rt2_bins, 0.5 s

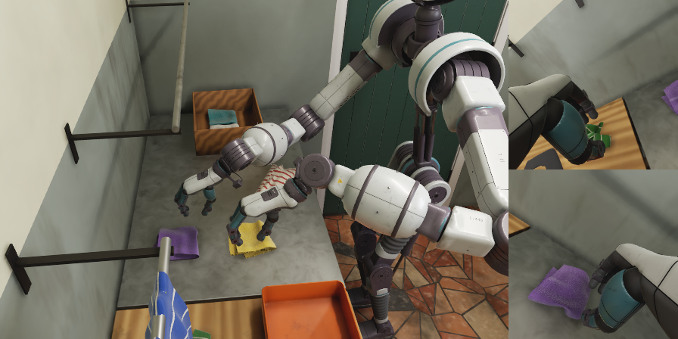R 763 144 917, 15 0 -99, 99 0 15, 41, tips 21 27 153, 30 88 154, 5 89 154. L 604 445 1088, 24 5 -97, -95 -17 -25, 42, tips 21 -27 153, 30 -89 155, 6 -90 154. Base. Camera 663 1251 1913, -7 -79 -60, -100 10 -1

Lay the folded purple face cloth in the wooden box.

0 133 157 98 128 128 128 167 128 128 128 128 128 128 128 128 128 128 128 128 128 128 128 164 128 128 128 128 128 128 128 128 128 128 128 128
